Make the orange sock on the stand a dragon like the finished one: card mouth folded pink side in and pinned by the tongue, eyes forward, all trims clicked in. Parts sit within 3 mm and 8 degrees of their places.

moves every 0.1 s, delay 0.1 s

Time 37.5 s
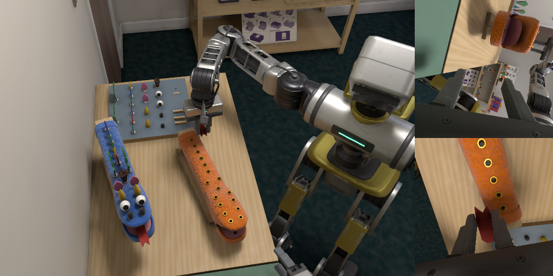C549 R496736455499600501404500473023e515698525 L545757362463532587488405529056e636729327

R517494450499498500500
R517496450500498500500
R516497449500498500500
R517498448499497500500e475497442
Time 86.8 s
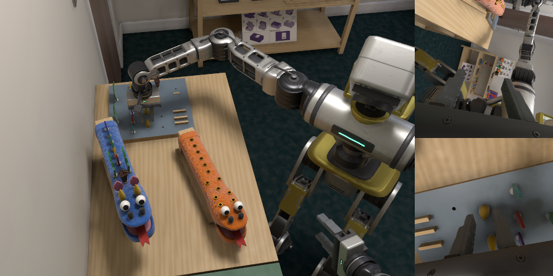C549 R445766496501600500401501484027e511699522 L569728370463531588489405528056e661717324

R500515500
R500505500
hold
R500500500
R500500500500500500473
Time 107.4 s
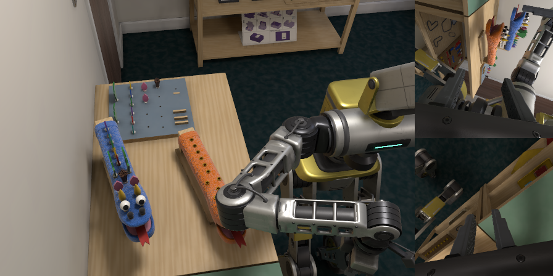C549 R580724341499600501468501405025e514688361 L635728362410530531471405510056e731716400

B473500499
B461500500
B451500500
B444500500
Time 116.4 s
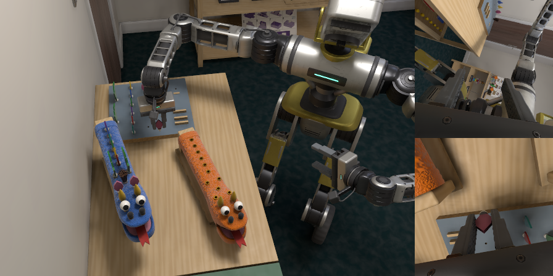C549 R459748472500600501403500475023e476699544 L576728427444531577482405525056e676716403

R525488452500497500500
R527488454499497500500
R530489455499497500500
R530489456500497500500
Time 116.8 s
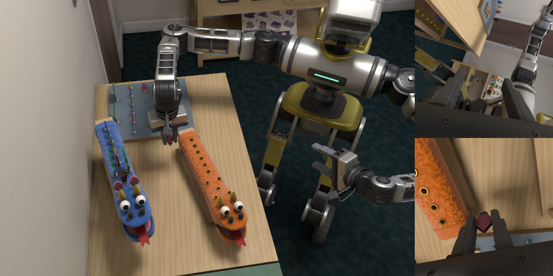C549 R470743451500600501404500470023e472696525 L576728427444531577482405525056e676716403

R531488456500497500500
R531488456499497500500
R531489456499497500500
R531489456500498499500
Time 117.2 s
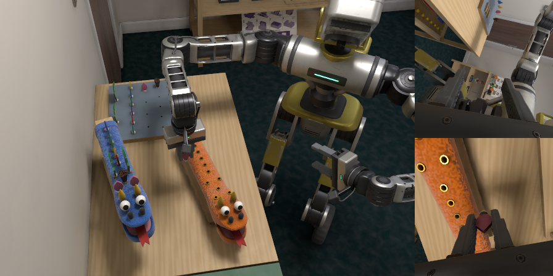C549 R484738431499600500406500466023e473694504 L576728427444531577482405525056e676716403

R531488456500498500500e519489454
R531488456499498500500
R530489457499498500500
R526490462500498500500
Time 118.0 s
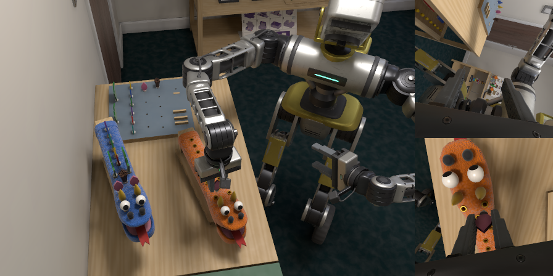C549 R505730400500600501408500461023e491688470 L576728427444531577483405525056e676716403

hold
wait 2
R498511500
R497522500
R498522500
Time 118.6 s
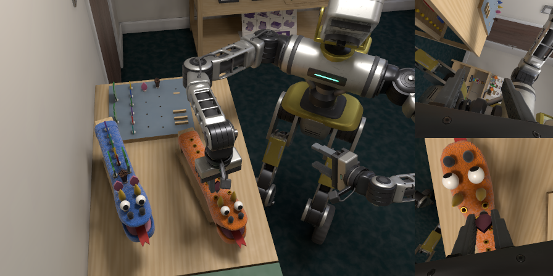C549 R505732400500600501408500461023e491688470 L576728427444531577483405525056e676716403

R500516500
R500516500
R499518500
R499516500
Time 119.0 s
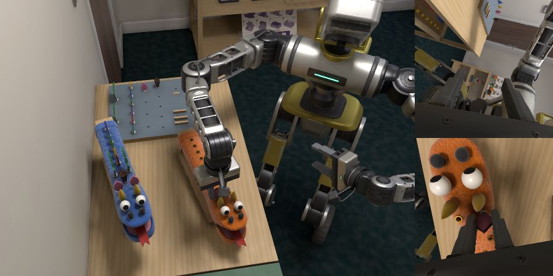C549 R504739400500600500408500461023e490692470 L576728428444531577483405525056e676716403

R499515500
R499508500
R500501501
R500499500
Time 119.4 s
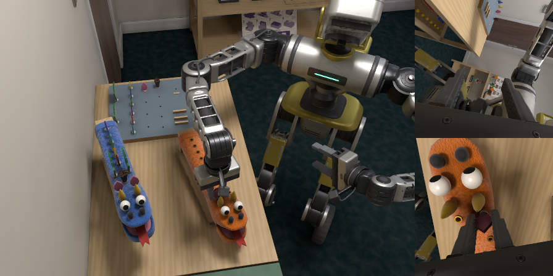C549 R504739400500600500408500461023e490692471 L576728428444531577483405525056e676716403

hold
R500499500500500500500
hold
hold
R500501500500500500511
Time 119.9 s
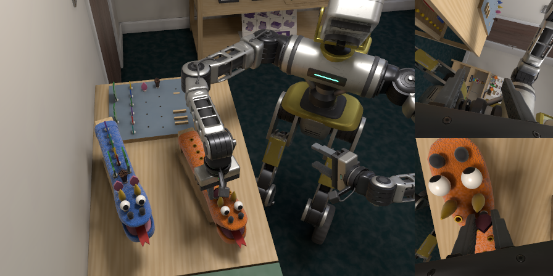C549 R504739400500600500408500461023e490692470 L576728427444531577482405525056e676716403

R500502500
hold
R499497500
R500485500
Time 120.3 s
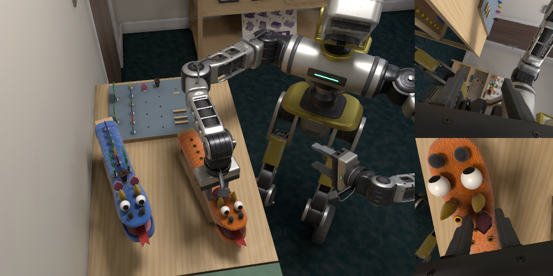C549 R504740400500600500408500461034e490692470 L576728427444531577483405525056e676716403

R500473501
R499461504
R495456510500501500500
R488469525
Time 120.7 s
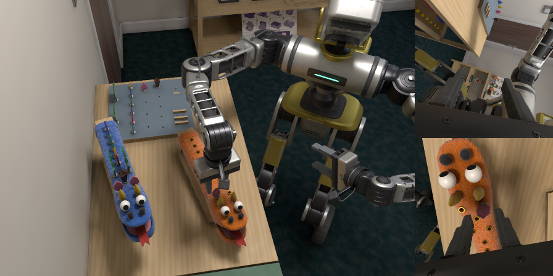C549 R504729401500600500408500461034e491687471 L576728427444531577483405525056e676716403

R480488540500501500500
R476502547500502500500
R477510548500502500500
R478514548501502500500
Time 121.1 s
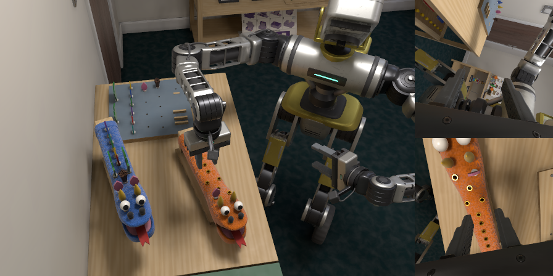C549 R497721416499600500407499463034e482685484 L576728427444531577483405525056e676716403

R477514548501502500500
R476514548501502500500e485509552
R477514548500503499500e490507551
R477513548500503499500
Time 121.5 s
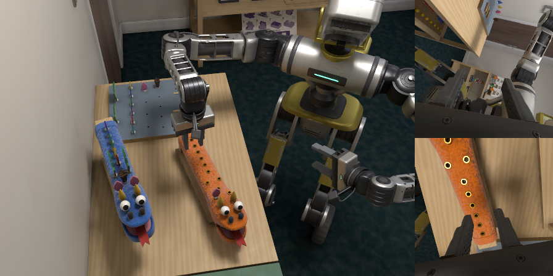C549 R487727438499600500406499466034e474690506 L576728427444530577483405525056e676716403

R477513547501502500500
R477513547501502500500
R477513547500503500500
R477513548500503500500
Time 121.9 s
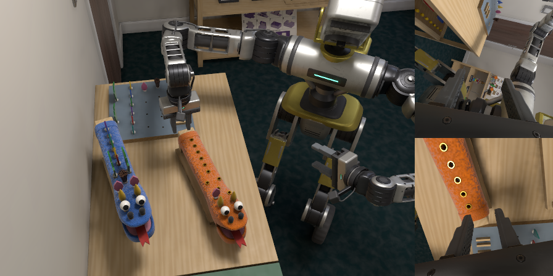C549 R477733459500600500405500470034e473695529 L576728427444530577483405525056e676716403

R477513548501502500500
R476513547501502500500
R477513547500503500500
R477513547500503500500
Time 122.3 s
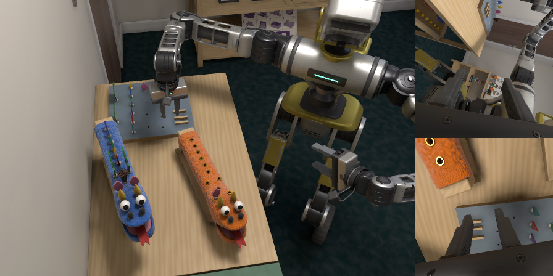C549 R467738480500600500404500474034e479699550 L576728427444530577483405525056e676716403

R477513547500502500500
R476513547500502500500
R476513548501502500500
R477513548501503500500e521506523
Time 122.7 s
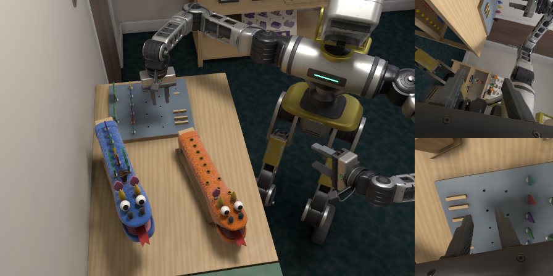C549 R457744501500600499403500477034e488701565 L576728427444530577483405525056e676716403

R477513547
R477513547500502500500
R477513547500502500500
R477512546500502501500
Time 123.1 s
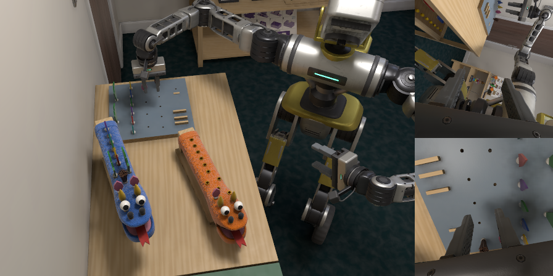C549 R447750522500600500402500481034e497702574 L576728427444531577483405525056e676716403

R478512544500502501500e508502507
R482510536e505504504
R487507526500501500500
R493504514
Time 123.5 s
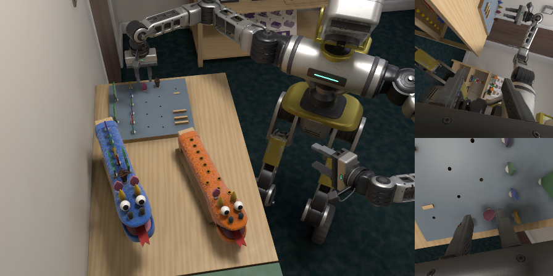C549 R438755541500600499401500483034e501703578 L576728427444531577482405525056e676716403

hold
R500500500
hold
R500502500
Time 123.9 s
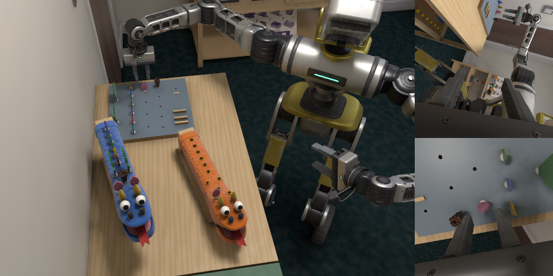C549 R437756545500600499401500484034e501703578 L576728427444531577483405525056e676716403

R501514500501500500500
R501527501
R501531500
R500526500e498506498
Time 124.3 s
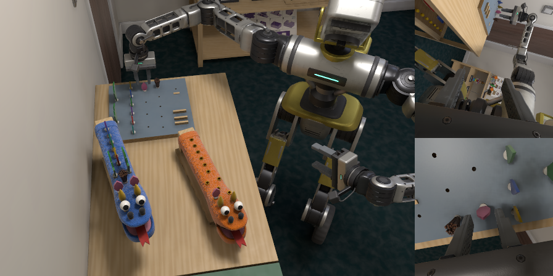C549 R437764545500600500401500484034e501703578 L576728427444531577482405525056e676716403

R500515500
hold
hold
hold
R500500500500500500467
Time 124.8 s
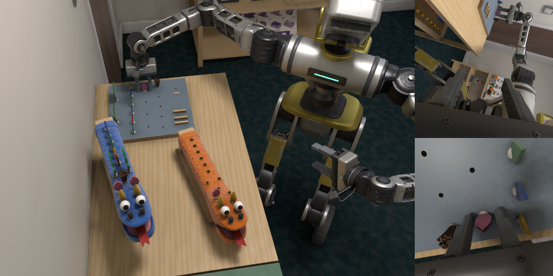C549 R437769545500600500401500484034e501705577 L576728427444531577482405525056e676716403

hold
hold
hold
R500495500
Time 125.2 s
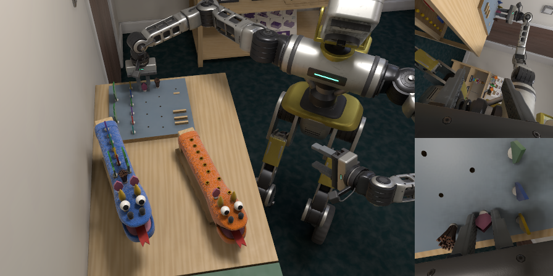C549 R437769545500600500401500484023e501705577 L576728427444531577482405525056e676716403

R500487500
R504481493
R511477481
R517477470500499500500
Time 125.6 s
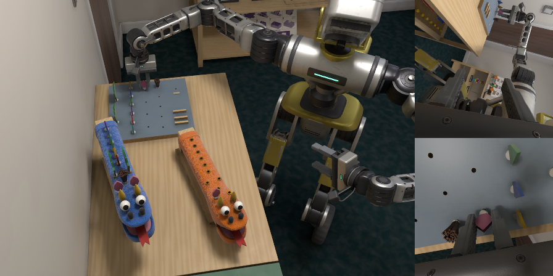C549 R438765544500600500401500483023e501704578 L576728427444531577482405525056e676716403

R522480462500498500500e495500496
R524482458e493503494
R524482456500498500500
R524482456500498499500
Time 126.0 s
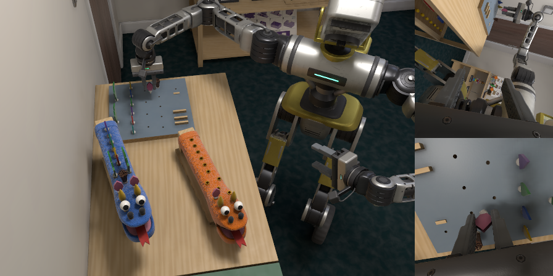C549 R446755528499600501402499482023e500703577 L576728427444531577482405525056e676716403

R525483457500498499500
R525483457500498500500
R524483457500497500500
R524483457
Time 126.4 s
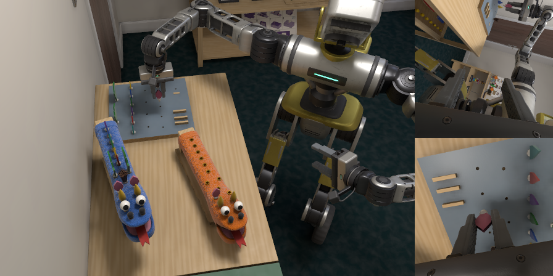C549 R457747509499600501402499479023e493701571 L576728427444531577482405525056e676716403

R525483457500498499500
R525483456499497500500
R524483456499497500500
R524485456500498500500
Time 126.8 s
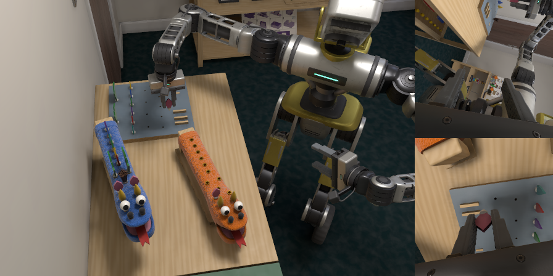C549 R467740489499600501403500475023e483699558 L576728427444531577482405525056e676716403

R525487456500498499500
R526490455500498499500
R526494455500498500500e489491453
R526496454500497500500e492489453
